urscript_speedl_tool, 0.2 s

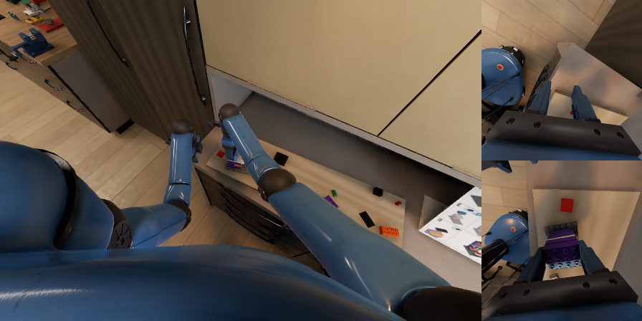R -40 716 483, 0 100 0, 27 0 96, 62. L -210 772 484, 4 100 7, 23 -8 97, 41. Base. Camera 1596, 0 86 51, 100 0 0

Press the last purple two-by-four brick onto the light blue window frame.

speedl(in_tool([-0.007, -0.006, 0.042, 0.01, -0.03, 0.00]), a=5) # right
rq_move(115) # right
speedl(in_tool([0.000, 0.000, 0.000, 0.00, 0.00, 0.00]), a=5) # left
rq_move(143) # left
set_base([0.000, 0.000, 0.00])
